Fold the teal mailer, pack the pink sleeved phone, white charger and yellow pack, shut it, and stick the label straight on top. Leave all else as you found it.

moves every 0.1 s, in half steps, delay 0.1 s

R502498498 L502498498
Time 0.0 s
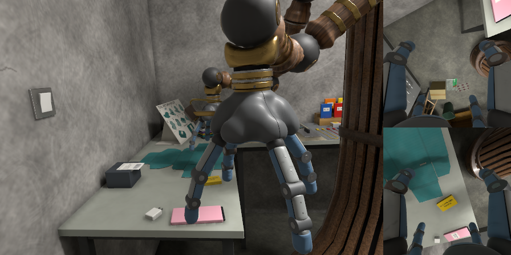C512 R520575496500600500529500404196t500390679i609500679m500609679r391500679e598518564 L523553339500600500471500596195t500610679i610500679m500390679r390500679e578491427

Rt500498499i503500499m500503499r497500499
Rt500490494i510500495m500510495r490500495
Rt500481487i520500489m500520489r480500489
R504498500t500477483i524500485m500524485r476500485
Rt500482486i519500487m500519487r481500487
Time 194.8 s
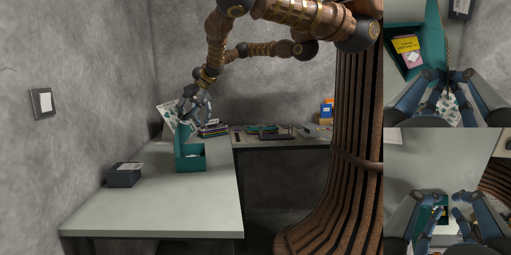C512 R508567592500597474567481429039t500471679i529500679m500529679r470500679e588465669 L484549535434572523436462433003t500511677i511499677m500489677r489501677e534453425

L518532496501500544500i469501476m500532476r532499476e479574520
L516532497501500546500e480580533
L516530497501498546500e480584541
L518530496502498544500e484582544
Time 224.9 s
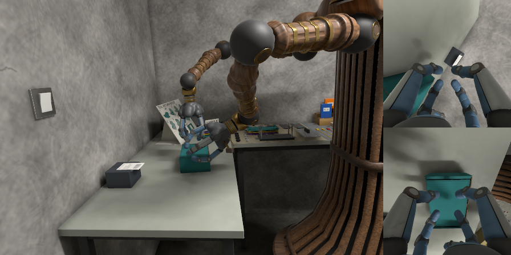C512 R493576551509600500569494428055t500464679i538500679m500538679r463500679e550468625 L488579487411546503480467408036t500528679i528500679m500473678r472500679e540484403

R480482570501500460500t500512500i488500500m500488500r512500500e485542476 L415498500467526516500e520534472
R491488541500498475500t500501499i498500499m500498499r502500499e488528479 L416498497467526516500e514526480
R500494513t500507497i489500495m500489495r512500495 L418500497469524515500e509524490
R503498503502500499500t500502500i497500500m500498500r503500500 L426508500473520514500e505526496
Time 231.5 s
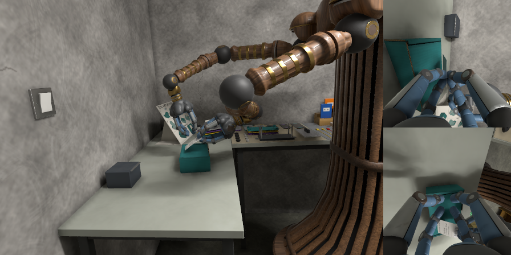C512 R490574561528596500567480428028t500477679i524500679m500524679r477500679e549473622 L504575531408538501472435430002t500510678i511500678m500489677r490500678e535516436

L501508546r517500489e500514542
L501500515
Lt500490494i489501493m500510494r515500491
hold
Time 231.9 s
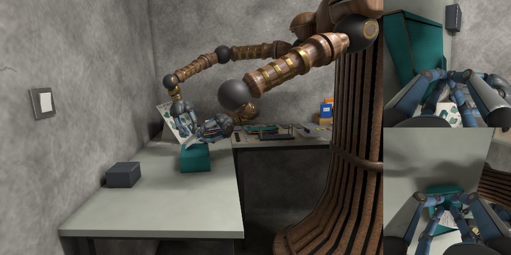C512 R490574561528596500567480428028t500477679i524500679m500524679r477500679e549472622 L504577539408538501472434430002t500510678i511500678m500489677r490499678e534519446

Lt500492495i491502495m500508496r513500492
Lr512501493
hold
L503498497t500492496
hold
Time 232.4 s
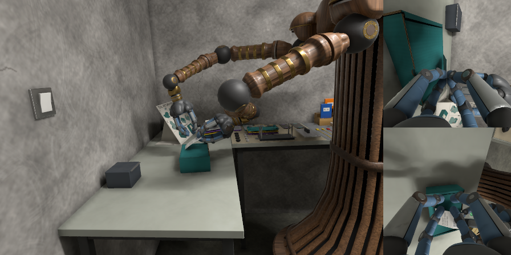C512 R490574561528596500567480428028t500477679i524500679m500524679r477500679e549473622 L504577539408538501472435430003t500510678i511500678m500488678r489500678e534519446

L501498497i490501494
hold
hold
R501514449 L502506499
R499530401e469536422 L500512500
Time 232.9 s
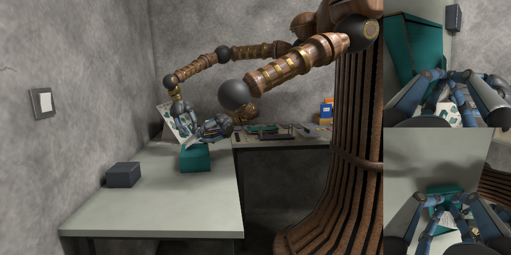C512 R490574560528596500567480428028t500477679i524500679m500524679r477500679e547474620 L504577539408538501472435430002t500510679i511500678m500488678r489500678e535519445

R501538394e470536415 L499516498
R501536419501498502500e478532431 L499516496
R506532456 L502514499
R505528485 L501512502
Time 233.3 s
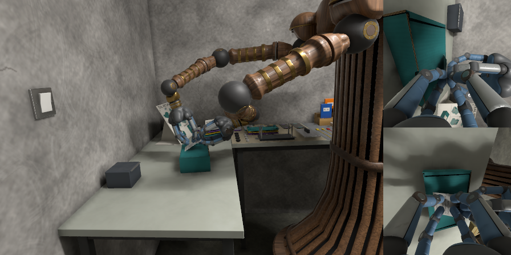C512 R490582539529596500567480429027t500477679i524500679m500523679r476500679e543480606 L503581539408538501472435430002t500510679i511500678m500488678r489500678e535521446

R504522501 L501508504t500491495i491502495
R505518502m501501500 Lt500490494i489502494m500510495r514500492
R504518501i502501501m501502501 Li487502492m500512493r516500490
R506520500m501503502 Lt500488493i486502492m500513492r518500489
